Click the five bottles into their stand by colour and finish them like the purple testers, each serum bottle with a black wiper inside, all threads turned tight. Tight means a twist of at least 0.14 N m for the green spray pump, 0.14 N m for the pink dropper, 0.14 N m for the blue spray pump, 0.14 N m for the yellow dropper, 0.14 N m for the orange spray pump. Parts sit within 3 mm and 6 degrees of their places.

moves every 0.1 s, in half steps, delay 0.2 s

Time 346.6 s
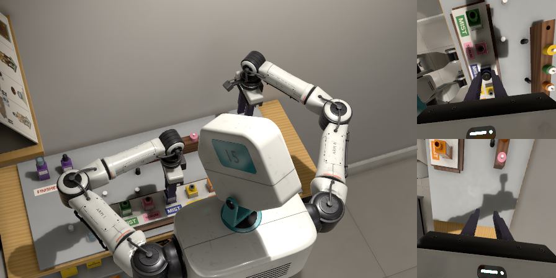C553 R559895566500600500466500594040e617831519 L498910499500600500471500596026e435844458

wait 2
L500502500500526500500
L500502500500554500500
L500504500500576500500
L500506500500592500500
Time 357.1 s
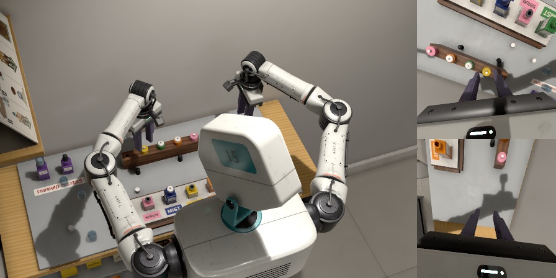C553 R559895566500600500466500594040e617831519 L475906542500600500436500423040e452837470

L500532500
L500538500
L500532500502500501476
L500520500
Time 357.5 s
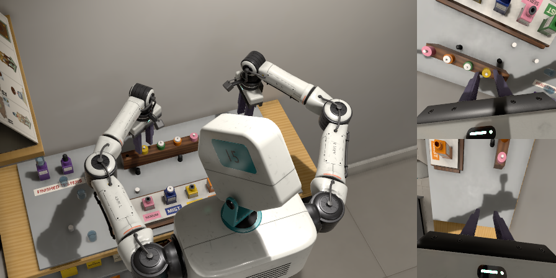C553 R559895566500600500466500594040e617831519 L475910542500600500436500423040e451839470

L500512500
L500506500
hold
hold
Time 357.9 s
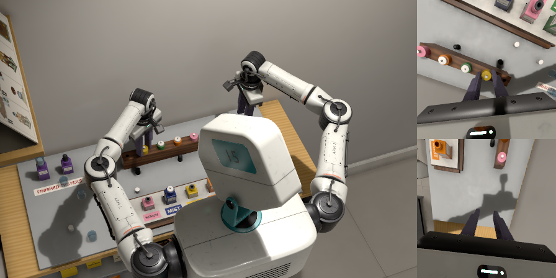C553 R559895566500600500466500594040e617831519 L475914542500600500436500423027e451842470

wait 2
L500482500
L500462500
L500442500
L503434497498496499500
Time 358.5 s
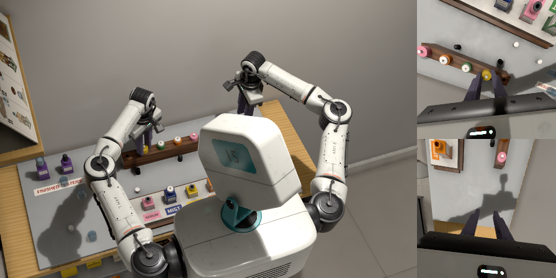C553 R559895566500600500466500594040e617831519 L475912542500600501436501423026e451841470

L515444486498480499500
L531458474500460500500
L543470463499442502500
L550480455498432499500
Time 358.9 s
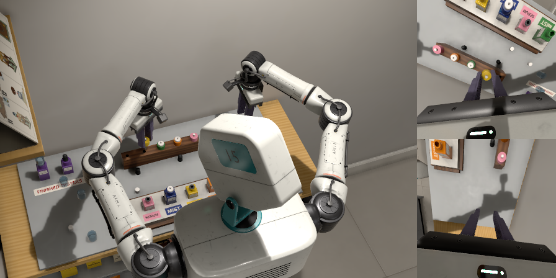C553 R559895566500600500466500594040e617831519 L477900540500600500445500417026e450835470

L555488452498428499500
L555490452500428500500
L553494452501428498500
L553498452499426497500
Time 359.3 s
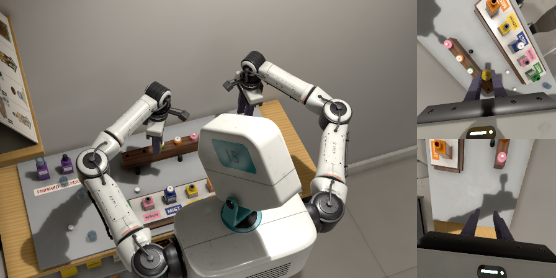C553 R559895566500600500466500594040e617831519 L488895530499600500493500400026e447832467

L555500452498426499500e504490501
L555502452498426499500e506486502
L554504454500426500500
L552506454500428500500
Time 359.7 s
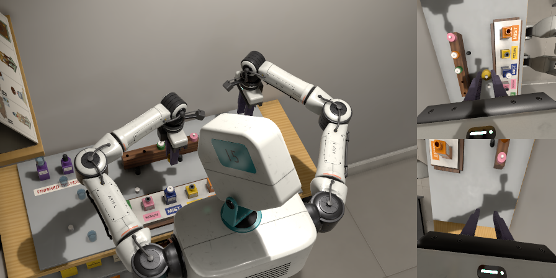C553 R559895566500600500466500594040e617831519 L500895519500600500547500412026e446830467

L552510455499432497500
L546514460499438497500
L535516469500452500500
L521516479500470500500
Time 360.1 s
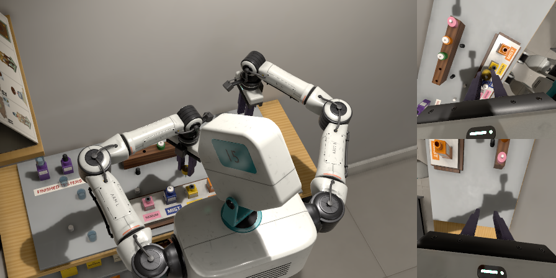C553 R559895566500600500466500594040e617831519 L512896509500600500585500447026e448828468

L509512490500484500500
L503508497
L502504501500498500500
L502502501
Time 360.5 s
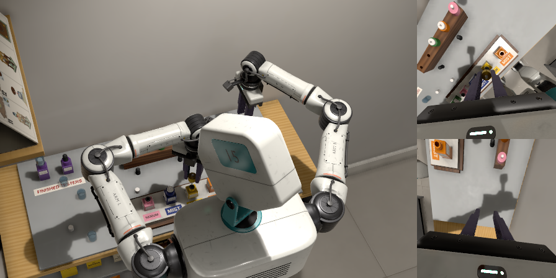C553 R559895566500600500466500594040e617831519 L516899505500600500594500466026e450829469

L500502500
hold
hold
hold
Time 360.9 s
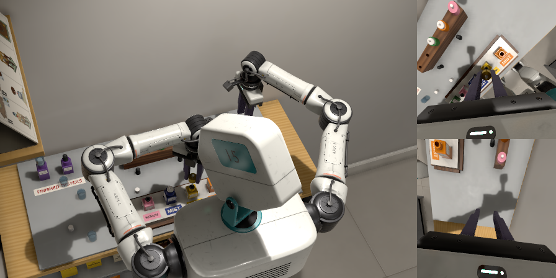C553 R559895566500600500466500594040e617831519 L516900505500600500594500466026e450829469

L500512500
L500526500
L500538500
L500540500
L500536500
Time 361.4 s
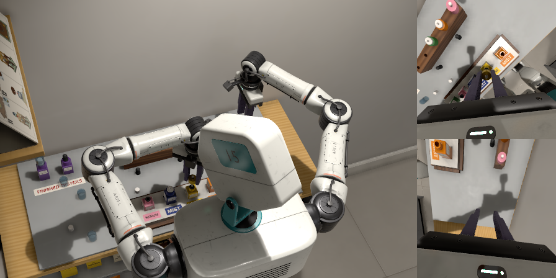C553 R559895566500600500466500594040e617831519 L516903505500600500594500466026e450831469

L500530500
L500524500
L500516500
L499508502
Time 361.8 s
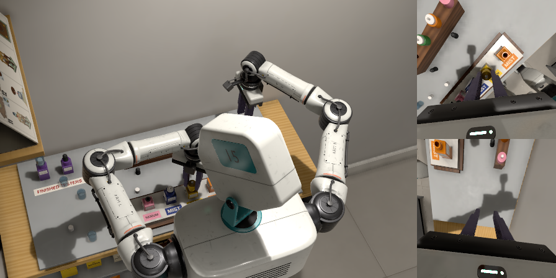C553 R559895566500600500466500594040e617831519 L516911505500600500594500466026e451835470

hold
hold
hold
L500504500500526500500
L500506500500556500500
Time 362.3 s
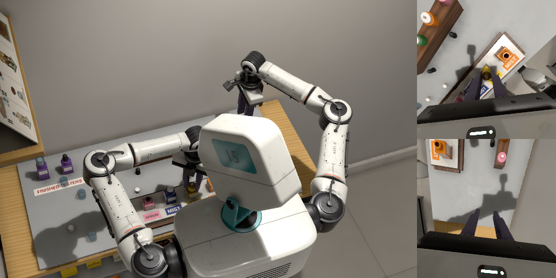C553 R559895566500600500466500594040e617831519 L516913505500600500594500466026e451836470

L500506500500582500500
L500506500500598500500
L499506502500606500500
L499506502498608499500
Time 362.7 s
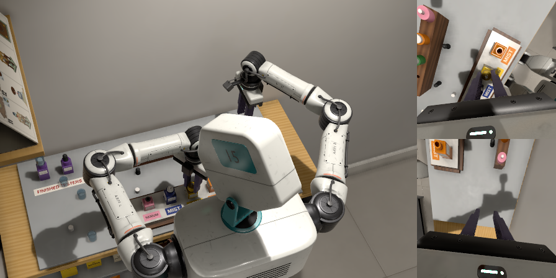C553 R559895566500600500466500594040e617831519 L516913505500600500575501434026e451836470

L499506502500608500500
L499506502500606500500
L500506500500606500500
L500506500500608500500
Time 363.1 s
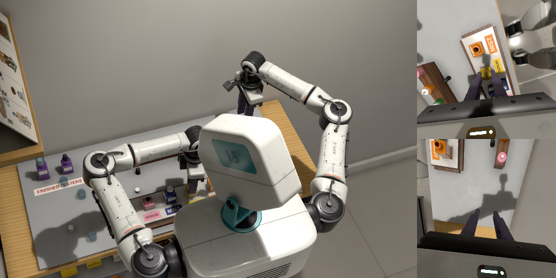C553 R559895566500600500466500594040e617831519 L516913505500600500504500400026e450837470

L500506500500608500500e500500500
L500506500500608500500
L500506500500608500500
L500506500499606502500
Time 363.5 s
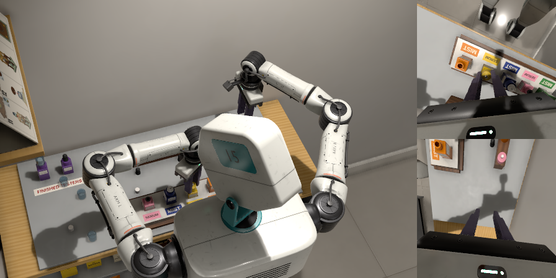C553 R559895566500600500466500594040e617831519 L516913506500600500431501428026e450837470

L500506500499606502500
L500506500500608500500
L500504500500608500500
L502502501500604500510
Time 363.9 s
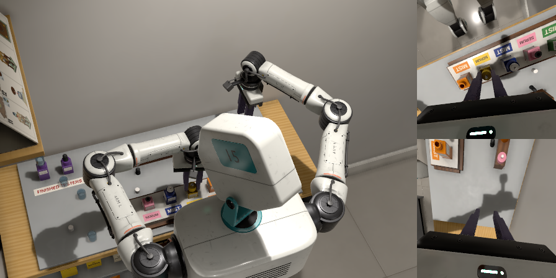C553 R559895566500600500466500594040e617831519 L516913506500600500400500500026e450837470

L502502501500590500509
L500500500500570500500
L500500500502538501500
L502500501502512501500
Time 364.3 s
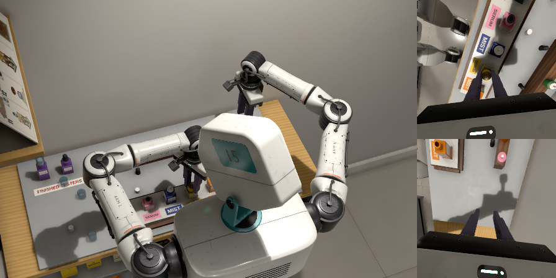C553 R559895566500600500466500594040e617831519 L516913505500600500427500569026e450838470

L500500500500502500500
hold
hold
hold
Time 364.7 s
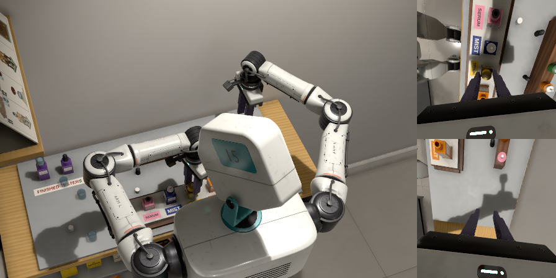C553 R559895566500600500466500594040e617831519 L516913505500600500440500580035e450838470

L500500500500474500500
L500500500500446500500e502490501
L500500500500424500500
L500498500500408500500
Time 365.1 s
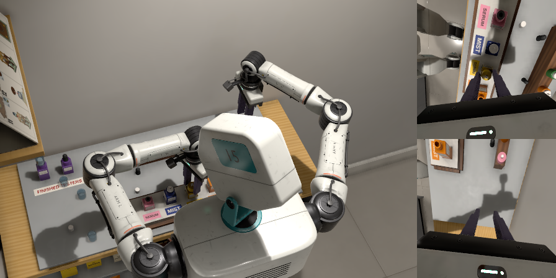C553 R559895566500600500466500594040e617831519 L516913505500600500430500571035e450838470

L500500500500400500500
L500500500500398500500
L500500500500400500500
L500500500500400500500
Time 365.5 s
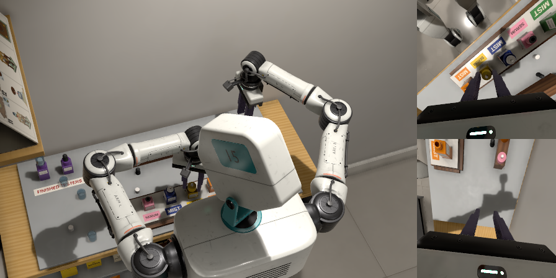C553 R559895566500600500466500594040e617831519 L516913506500600500400500509035e451836470

L500502500500398500500
L500502500500398500500
L500500500500400500500
L500500500500400500500
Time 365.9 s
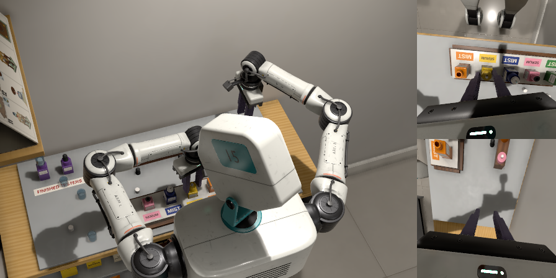C553 R559895566500600500466500594040e617831519 L516913506500600500423500437035e451837470

L500500500501400498500
L500500500501400498500
L500500500500398500500e502490501
L500500500500398500500
